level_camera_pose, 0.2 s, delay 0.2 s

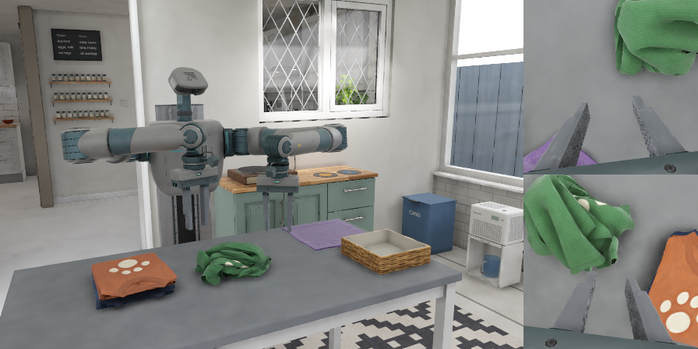R -196 367 1175, 0 100 1, -78 0 -63, 40. L 47 413 1271, 0 100 1, -99 0 14, 60. Base. Camera 517, 0 19 98, 100 1 0
R451592544500600501422500437040 L512603568500600501401500514060 B500500500

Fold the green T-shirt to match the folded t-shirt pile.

R453596539500600500427500432040 L503605560500600500403500523060
